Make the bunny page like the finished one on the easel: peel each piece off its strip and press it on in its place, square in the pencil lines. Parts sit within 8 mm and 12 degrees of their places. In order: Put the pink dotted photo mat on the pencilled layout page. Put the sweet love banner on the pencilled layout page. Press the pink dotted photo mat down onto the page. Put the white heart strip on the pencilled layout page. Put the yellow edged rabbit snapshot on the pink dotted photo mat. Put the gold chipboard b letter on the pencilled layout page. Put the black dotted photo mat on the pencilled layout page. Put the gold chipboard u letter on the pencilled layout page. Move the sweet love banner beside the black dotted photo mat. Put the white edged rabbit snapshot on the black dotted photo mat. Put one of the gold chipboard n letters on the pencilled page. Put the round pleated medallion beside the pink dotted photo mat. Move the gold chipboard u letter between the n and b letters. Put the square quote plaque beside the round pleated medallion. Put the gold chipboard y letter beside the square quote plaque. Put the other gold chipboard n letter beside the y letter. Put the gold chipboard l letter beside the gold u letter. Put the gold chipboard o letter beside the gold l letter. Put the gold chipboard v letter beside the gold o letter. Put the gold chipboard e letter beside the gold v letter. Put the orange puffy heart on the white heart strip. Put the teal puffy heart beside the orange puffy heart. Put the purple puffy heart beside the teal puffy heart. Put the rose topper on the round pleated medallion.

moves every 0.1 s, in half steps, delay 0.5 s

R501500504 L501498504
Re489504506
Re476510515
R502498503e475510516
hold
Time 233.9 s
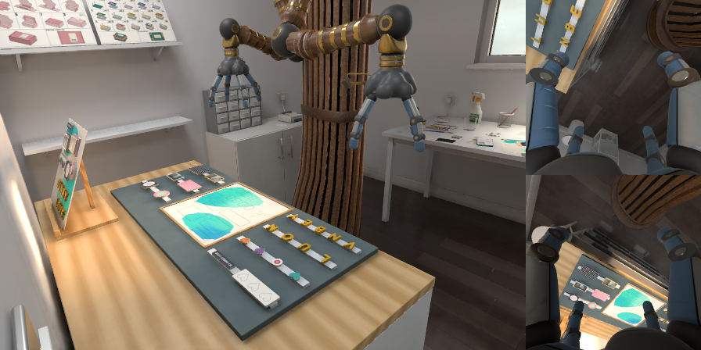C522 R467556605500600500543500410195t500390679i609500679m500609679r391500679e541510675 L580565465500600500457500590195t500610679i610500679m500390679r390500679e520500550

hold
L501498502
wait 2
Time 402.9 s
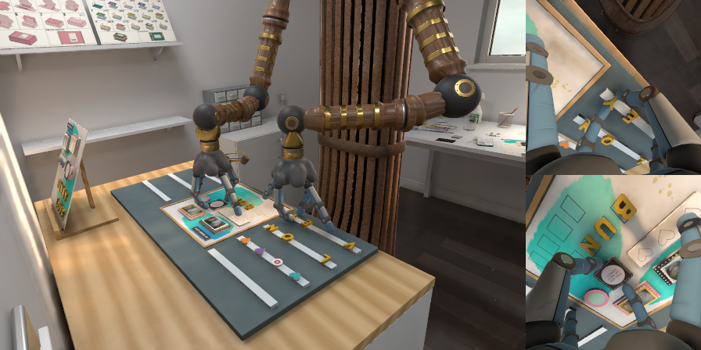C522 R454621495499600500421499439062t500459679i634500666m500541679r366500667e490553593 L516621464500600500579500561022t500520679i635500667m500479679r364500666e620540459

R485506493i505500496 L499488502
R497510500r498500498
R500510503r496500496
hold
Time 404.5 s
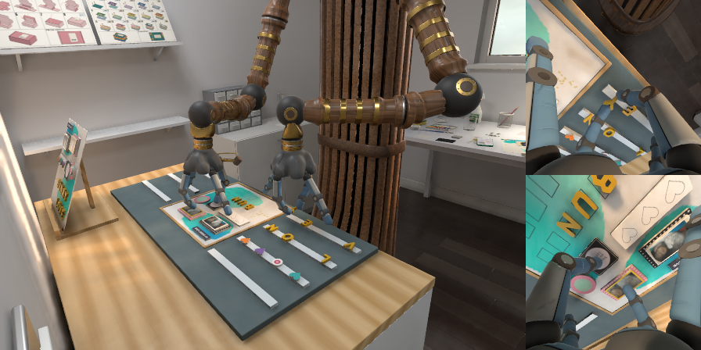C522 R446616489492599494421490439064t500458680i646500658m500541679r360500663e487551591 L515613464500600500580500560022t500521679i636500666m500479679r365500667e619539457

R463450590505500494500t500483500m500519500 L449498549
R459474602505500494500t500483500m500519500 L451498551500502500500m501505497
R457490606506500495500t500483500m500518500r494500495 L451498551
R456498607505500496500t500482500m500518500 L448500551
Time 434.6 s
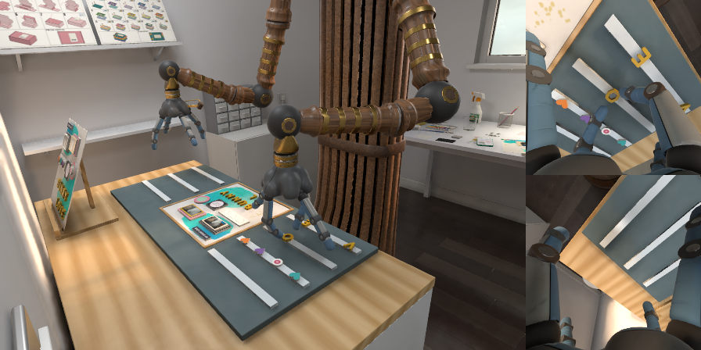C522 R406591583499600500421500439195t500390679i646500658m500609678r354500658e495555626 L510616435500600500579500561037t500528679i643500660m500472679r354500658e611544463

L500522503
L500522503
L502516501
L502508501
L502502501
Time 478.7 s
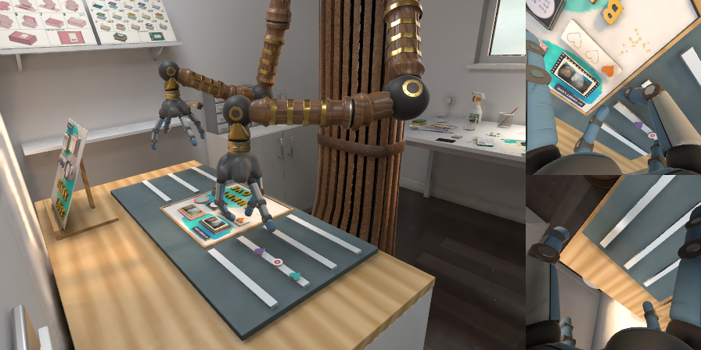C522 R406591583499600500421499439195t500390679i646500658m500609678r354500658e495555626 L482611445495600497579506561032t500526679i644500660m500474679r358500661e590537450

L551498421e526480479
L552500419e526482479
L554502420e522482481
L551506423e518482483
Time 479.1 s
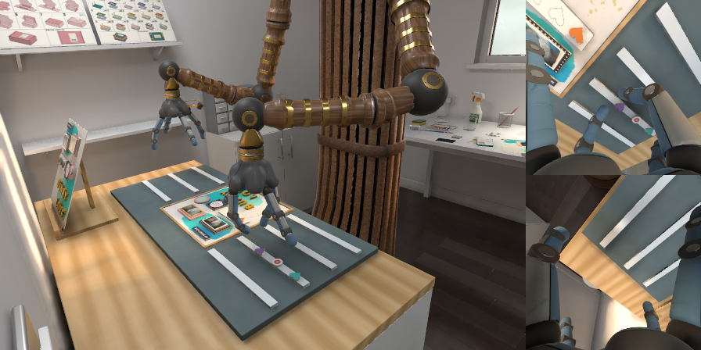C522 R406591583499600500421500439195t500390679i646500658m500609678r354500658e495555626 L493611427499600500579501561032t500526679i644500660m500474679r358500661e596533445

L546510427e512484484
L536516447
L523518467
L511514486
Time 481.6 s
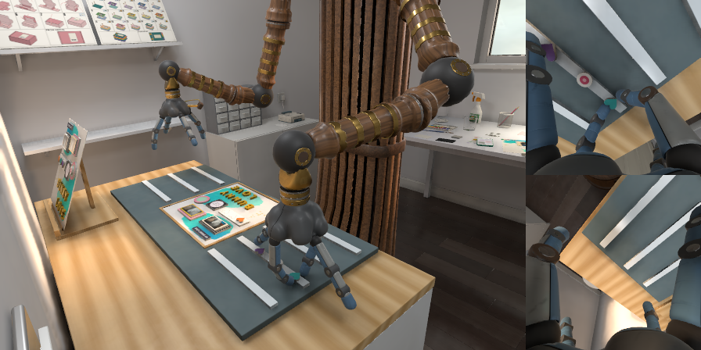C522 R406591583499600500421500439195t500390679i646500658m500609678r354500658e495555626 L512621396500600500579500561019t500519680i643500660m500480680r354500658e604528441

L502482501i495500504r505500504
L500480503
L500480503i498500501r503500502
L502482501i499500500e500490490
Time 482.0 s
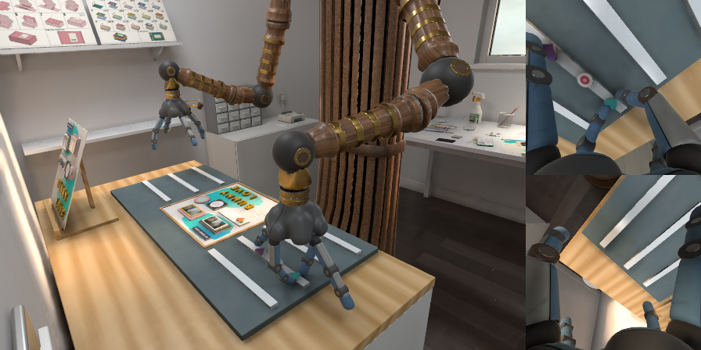C522 R406591583499600500421500439195t500390679i646500658m500609678r354500658e495555626 L512621396500600500579500561020t500519679i640500663m500480679r360500663e604528441

Li498500501
hold
L500498503
hold
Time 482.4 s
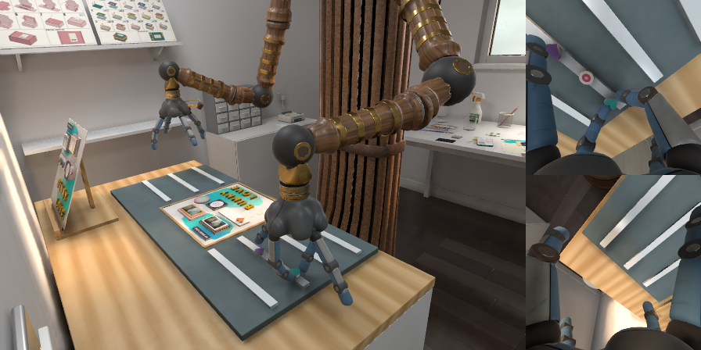C522 R406591583499600500421500439195t500390679i646500658m500609678r354500658e495555626 L512618396500600500579500561020t500519679i636500666m500479679r364500666e605528440

hold
hold
L498484509
L493470520
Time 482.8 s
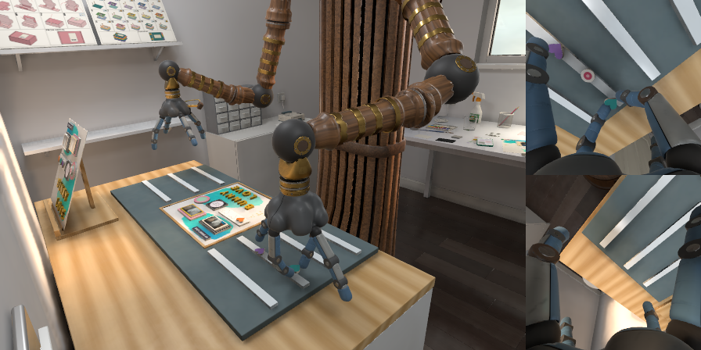C522 R406591583499600500421500439195t500390679i646500658m500609678r354500658e495555626 L512616396500600500579500561020t500519679i634500667m500479679r366500667e605527439

L477472543498502499500
L465482569498504499500
L456490587500504500500e479514511
L452494592e473514512
L452496592500502500500e468516516
L453498590500504500500e464516518
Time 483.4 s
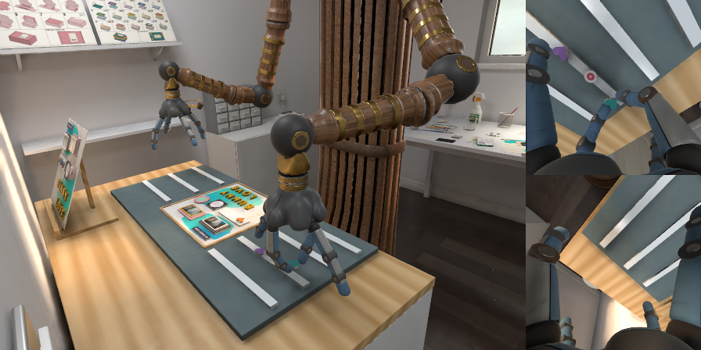C522 R406591583499600500421500439195t500390679i646500658m500609678r354500658e495555626 L510612398500600500579500561020t500519679i634500667m500479679r366500667e605527440

L453500590e461516518
L452500592e458516518
L452500592e457516520
L453498590e453516522
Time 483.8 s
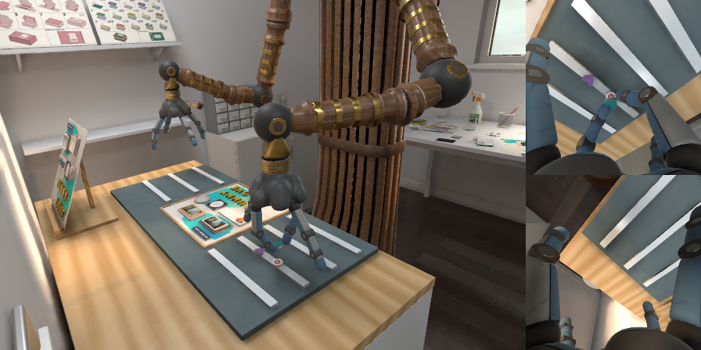C522 R406591583499600500421500439195t500390679i646500658m500609678r354500658e495555626 L500611417500600500581500559020t500519679i634500667m500479679r366500667e600531443

L453498590e453514522
L453500590e450512522
L453504590e446510524
L455506589e446508524
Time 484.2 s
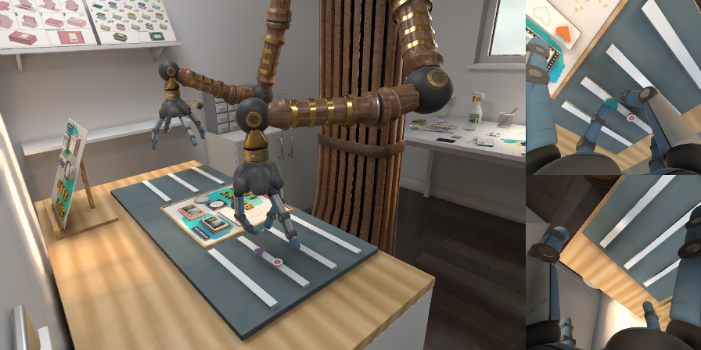C522 R406591583499600500421500439195t500390679i646500658m500609678r354500658e495555626 L488611439500600500582500558020t500519679i634500667m500479679r366500667e592535447

L460514578e453508525
L470520562e462508524
L484520538e476504515
L495516516
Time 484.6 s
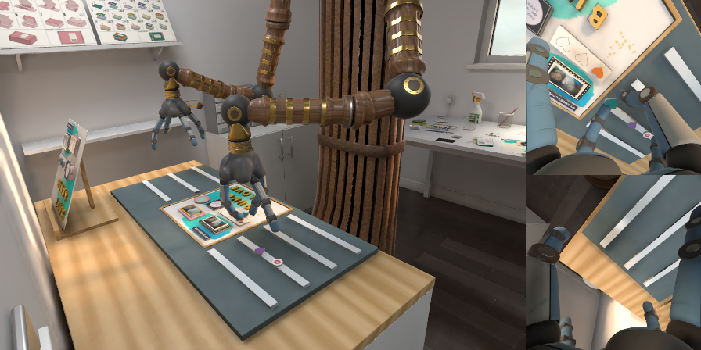C522 R406591583499600500421500439195t500390679i646500658m500609678r354500658e495555626 L479611456501600499582500558020t500519679i634500667m500479679r366500667e581537452

L499508504
hold
hold
hold
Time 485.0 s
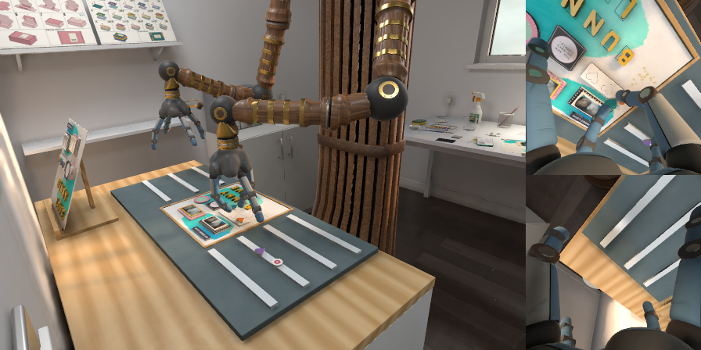C522 R406591583499600500421500439195t500390679i646500658m500609678r354500658e495555626 L471615472501600499582500558020t500519679i634500667m500479679r366500667e573539457

L504508501
L506518499
L506518499
L503512500t500499499m501503499
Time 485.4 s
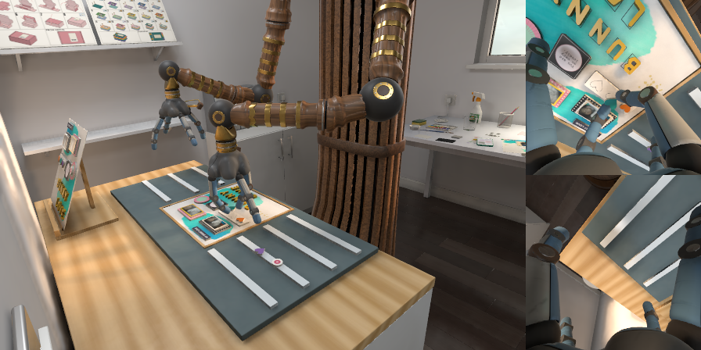C522 R406591583499600500421500439195t500390679i646500658m500609678r354500658e495555626 L470616473500600500582500558020t500519679i634500667m500479679r366500667e573539458

L503506500m500501500
L503502500t500501500m500499500
Lt500501500m500498500
Lt500502500m500497500
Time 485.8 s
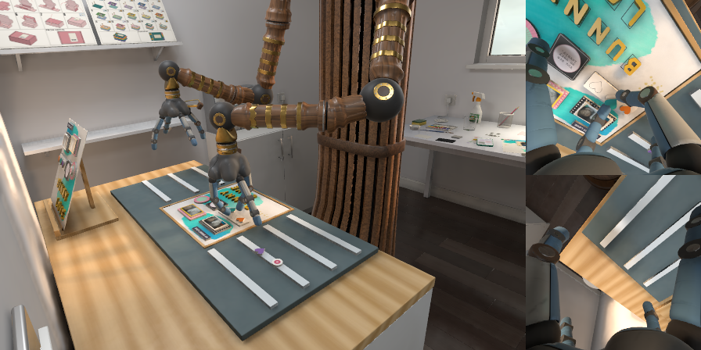C522 R406591583499600500421500439195t500390679i646500658m500609678r354500658e495555626 L470619473501600500582500558020t500519679i634500667m500479679r366500667e573540459

Lt500502500m500496501
Lt500503500m500495501
Lt500502500m500495501
L503498500m500494501
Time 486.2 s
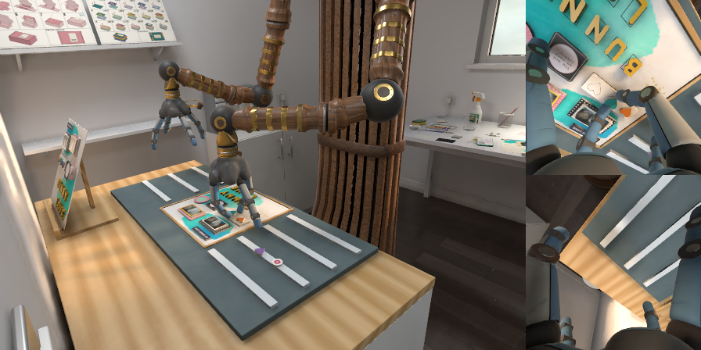C522 R406591583499600500421500439195t500390679i646500658m500609678r354500658e495555626 L470620473500600500582500558021t500521679i634500667m500479679r366500667e574540459

L503486500499500504500
L498476499497500508500m500496502
L487482490491500511500i505500497m500501500r495500497
L475494481490500513500i508500494r492500494
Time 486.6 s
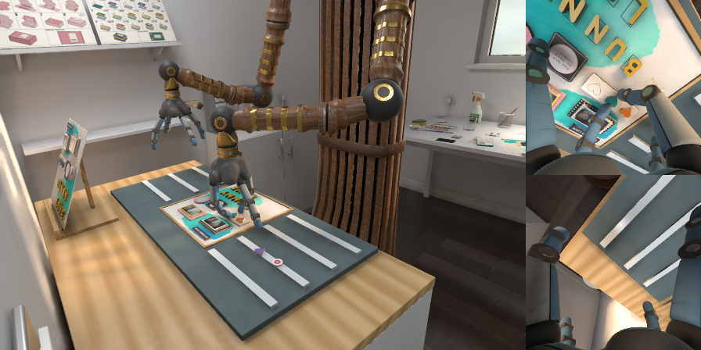C522 R406591583499600500421500439195t500390679i646500658m500609678r354500658e495555626 L471620473500600500582500558026t500524679i634500667m500477678r366500667e574540459

L478500483494500508500i509500493m500503499r492500493
L487504490i506500494r495500495
L498510496i504500496r495500496
L503512500i503500498
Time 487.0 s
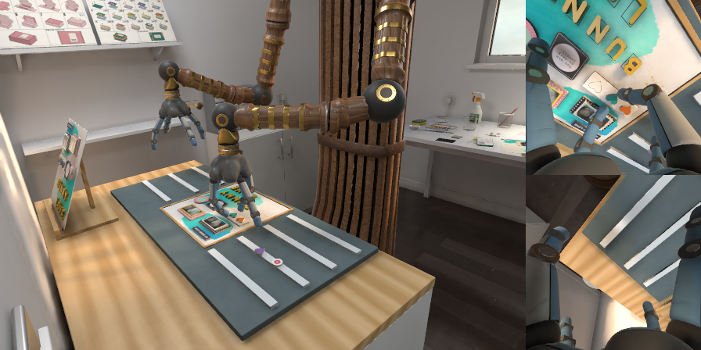C522 R406591583499600500421500439195t500390679i646500658m500609678r354500658e495555626 L470617472497600498582504558031t500524679i634500667m500473680r365500666e576541459

hold
Lt500502501r495500496
hold
Lt500504502r498500498
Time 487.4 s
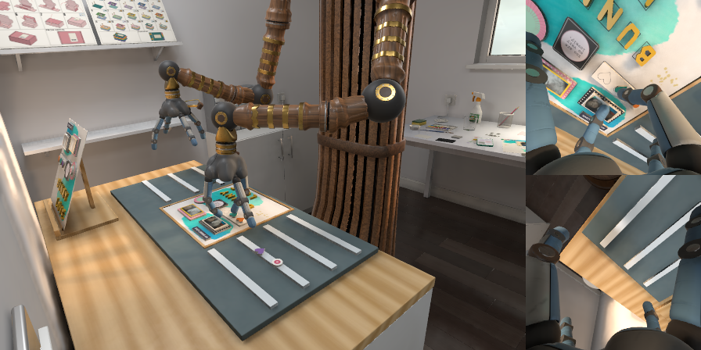C522 R406591583499600500421500439195t500390679i646500658m500609678r354500658e495555626 L465618469492599494581510557029t500524679i643500660m500475679r361500663e574540459

hold
L504490498t500504502e502494491
L507474490t500506502m500499500
L521464466500500500500t500503501
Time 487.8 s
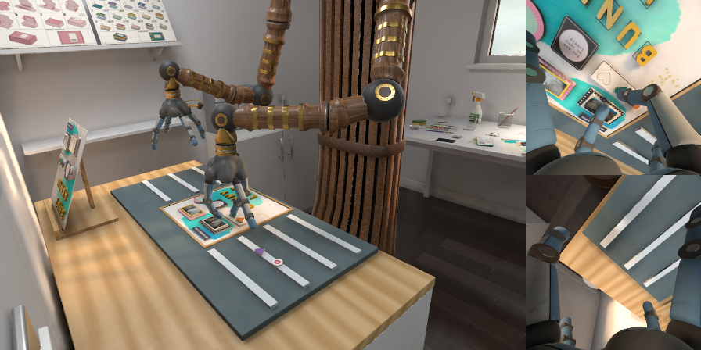C522 R406591583499600500421499439195t500390679i646500658m500609678r354500658e495555626 L465619469492600494581510557027t500522678i646500658m500475679r355500659e574540459

L536464440502498497500t500500499
L546474424504496495500m500499500e530484468
L546486420505496494500e530482468
L548496418505498494500e526484472
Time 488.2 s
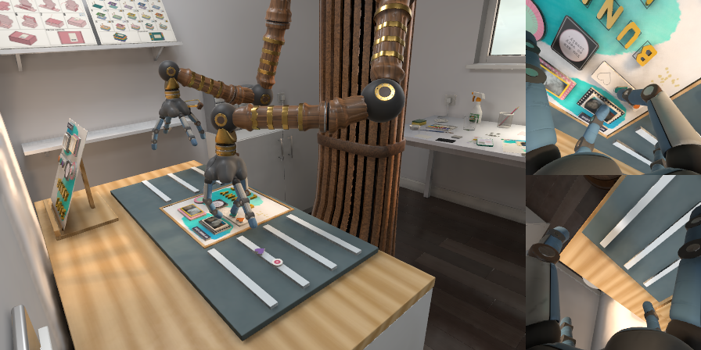C522 R406591583499600500421500439195t500390679i646500658m500609678r354500658e495555626 L466616468492599494581510557031t500526679i646500658m500475679r354500658e575539457

L546498420505498494500e524484475
L545500418505496494500e522482474
L546502420505496494500e519482475
L547506422e523484480
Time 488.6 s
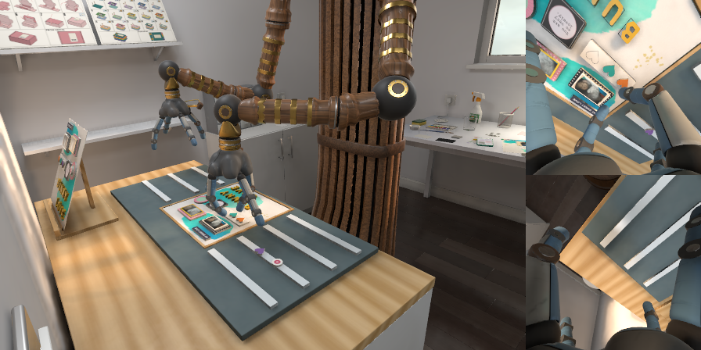C522 R406591583499600500421500439195t500390679i646500658m500609678r354500658e495555626 L473611455494600495580507559032t500526679i646500658m500474679r354500658e582537451

L544510426e522488484
L533516444e516492489
L522520464
L512516484
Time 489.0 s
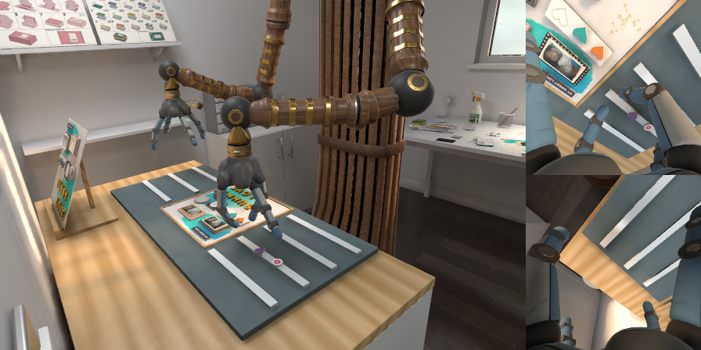C522 R406591583499600500421500439195t500390679i646500658m500609678r354500658e495555626 L483611437499600500579501561032t500526678i646500658m500474679r354500658e589534446

L505508496
L502502501
hold
hold
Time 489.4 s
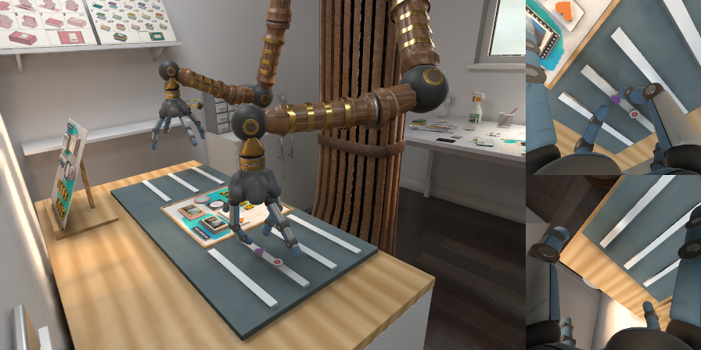C522 R406591583499600500421500439195t500390679i646500658m500609678r354500658e495555626 L491615422500600501579500561032t500526678i646500658m500474679r354500658e593532444

hold
hold
L502512501
L502522501
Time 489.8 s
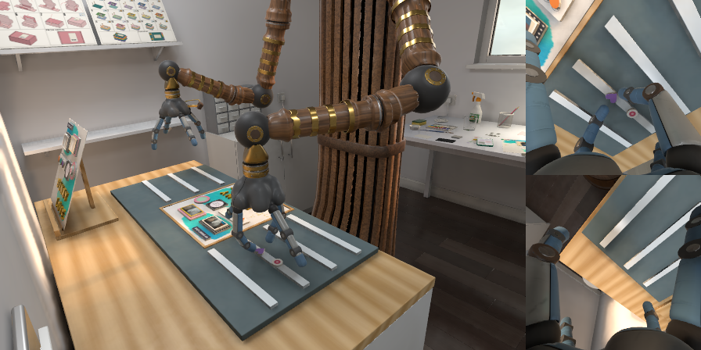C522 R406591583499600500421500439195t500390679i646500658m500609678r354500658e495555626 L492616422500600500579500561032t500526678i646500658m500474679r354500658e593532444

L502524501
L500518503
L500510503
hold
L502498501
Lt500498500m500503500
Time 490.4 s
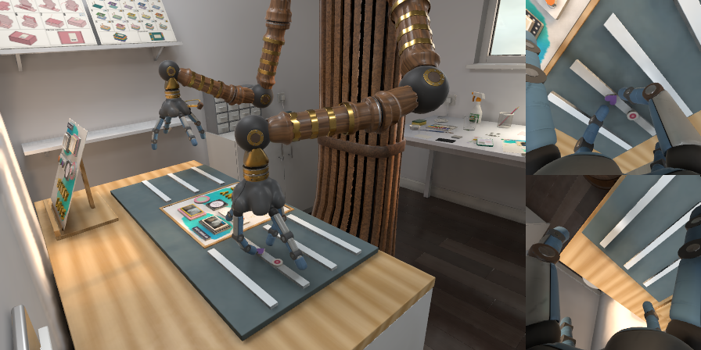C522 R406591583499600500421500439195t500390679i646500658m500609678r354500658e495555626 L492620421500600500579500561032t500526678i646500658m500474679r354500658e592533445

Lt500492500m500508500
Lt500489500m500512500
Lt500489500m500511500
Lt500499498i498500501m500504497r502500502
Lt500499497i496500503r505500504
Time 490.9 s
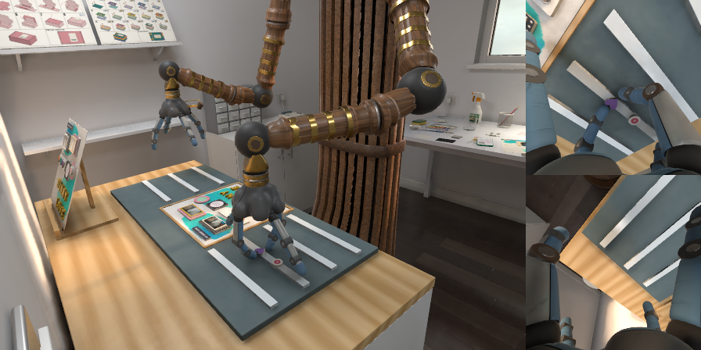C522 R406591583499600500421500439195t500390679i646500658m500609678r354500658e495555626 L492622422500600500579500561032t500526678i646500658m500474679r354500658e592533446

Li494500505r506500505
L502494501i494500505
L503486502i494500505m500503499r506500504
L503480502i495500504m500502499r506500504
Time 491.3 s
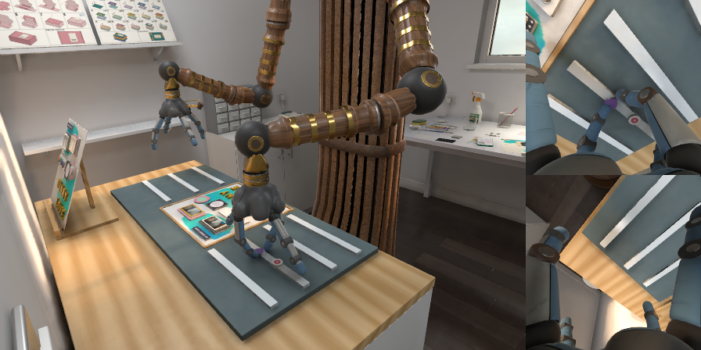C522 R406591583499600500421500439195t500390679i646500658m500609678r354500658e495555626 L492621422500600500579500561019t500519681i646500658m500481681r354500658e592533446

L502478501
L502480501
L502484501
hold
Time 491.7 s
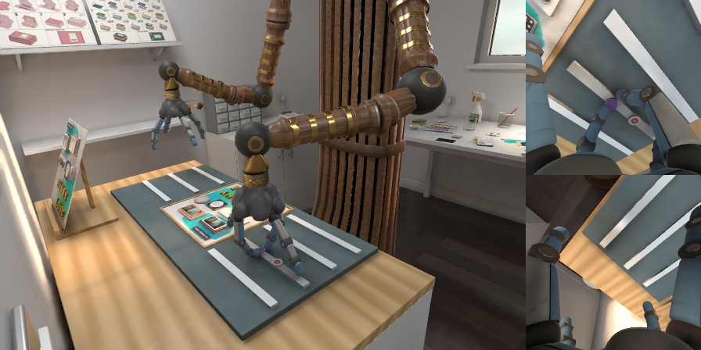C522 R406591583499600500421500439195t500390679i646500658m500609678r354500658e495555626 L492621422500600500579500561020t500520678i639500663m500481678r360500662e592533446

hold
L502498501
hold
L502496501
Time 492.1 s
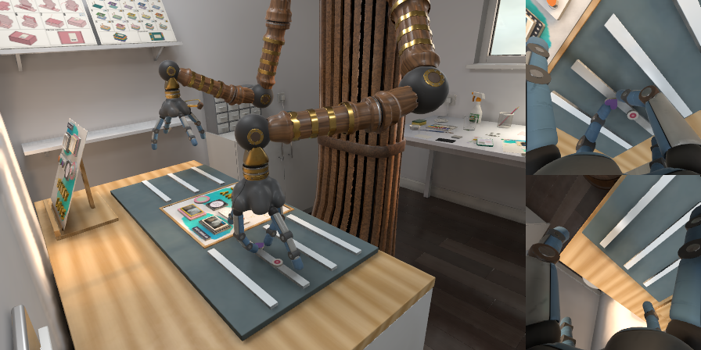C522 R406591583499600500421500439195t500390679i646500658m500609678r354500658e495555626 L492617422500600500579500561020t500520678i635500666m500480678r365500666e593533445

L500484507e496492492
L495472516500502500500
L482472544
L468482571
L460490588498502499500e463510515
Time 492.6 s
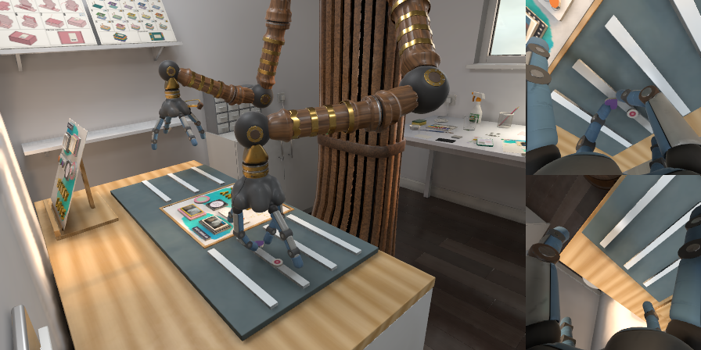C522 R406591583499600500421500439195t500390679i646500658m500609678r354500658e495555626 L492616422500600500579500561020t500520678i635500666m500480678r365500666e593533445

L458494594e459510514
L457496596500502500500e457510520
L457498596e455512523
L457500596502502501500e452510524
